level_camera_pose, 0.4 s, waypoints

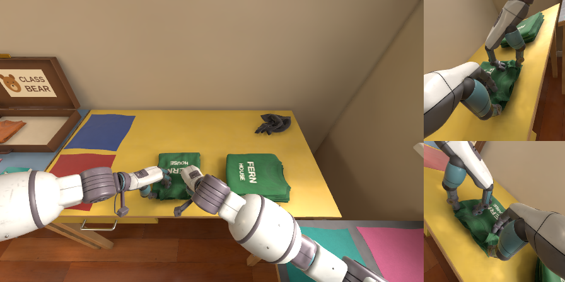R -81 658 338, -5 99 12, -41 -13 90, 37, tips 21 29 153, 30 87 154, 6 87 155. L -210 658 332, 8 99 9, -66 12 -74, 37, tips 21 -29 153, 30 -86 154, 6 -87 154. Base. Head 0 48. Camera 1423, 0 74 67, 100 0 0
R480664334495599512459487590037t500500500i500500500m500500500 L448664333508599509434512426037t500500500i500500500m500500500 B500500500 E500500

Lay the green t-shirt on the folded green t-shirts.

R480665335495599511459488590033t500503500i501496500m500497500 L448666333508599509434512426030t500495501i500506501m500503501 E501500
